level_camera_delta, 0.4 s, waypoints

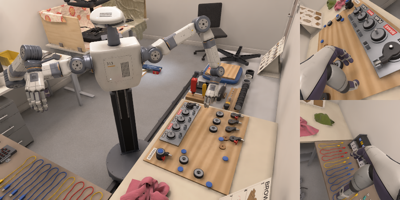R -503 543 789, 0 100 0, 25 0 -97, 96, tips 15 -12 123, 21 106 124, 4 106 125, -13 107 122, -28 104 102. L 346 878 1165, -1 100 0, 43 1 90, 48, tips 15 -15 124, 23 -79 126, 7 -78 125, -10 -40 66, -22 -39 59. Base. Camera 959, -3 58 81, 100 5 0

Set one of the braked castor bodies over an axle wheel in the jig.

R500500500 L657508438500536499501t500500500i500500500m500500500r500500500l500500500 B500500500
